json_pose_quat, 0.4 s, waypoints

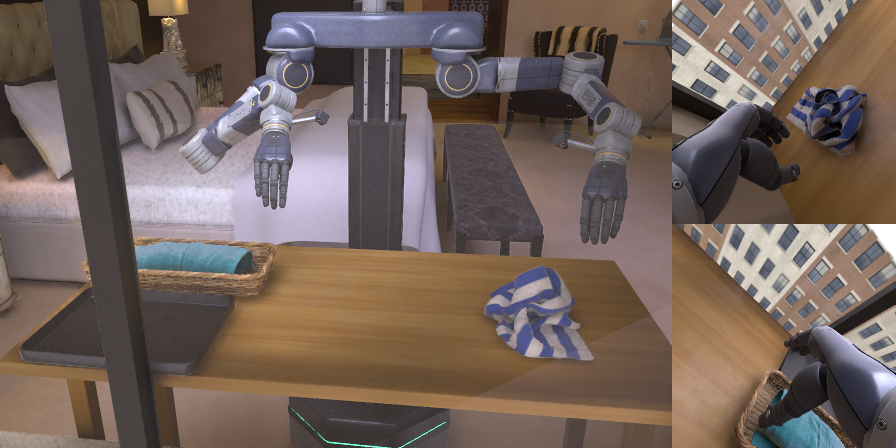R 434 -157 193, 18 0 -98, 97 18 17, 96, tips 15 -12 123, 21 105 124, 4 106 126, -13 106 122, -28 104 103. L 470 472 157, 12 0 -99, -93 34 -11, 39, tips 15 -20 124, 21 -74 125, 4 -74 125, -13 -74 121, -27 -76 109. Base. Camera 1648 150 617, -92 -14 -36, -15 99 -1
{"right": {"position": [0.434, -0.157, 0.193], "rotation": [0.069, 0.638, 0.765, 0.057], "gripper": 0.096, "thumb": [0.015, -0.012, 0.123], "index": [0.021, 0.105, 0.124], "middle": [0.004, 0.106, 0.126], "ring": [-0.013, 0.106, 0.122], "little": [-0.028, 0.104, 0.103]}, "left": {"position": [0.470, 0.472, 0.157], "rotation": [0.049, -0.572, 0.818, -0.036], "gripper": 0.039, "thumb": [0.015, -0.020, 0.124], "index": [0.021, -0.074, 0.125], "middle": [0.004, -0.074, 0.125], "ring": [-0.013, -0.074, 0.121], "little": [-0.027, -0.076, 0.109]}, "base": [0.000, 0.000, 0.000]}

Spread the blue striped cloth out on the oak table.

{"right": {"thumb": [0.015, -0.012, 0.124], "little": [-0.027, 0.104, 0.102]}, "left": {"position": [0.602, 0.437, 0.095], "rotation": [0.019, -0.557, 0.830, -0.016], "thumb": [0.015, -0.019, 0.124]}}
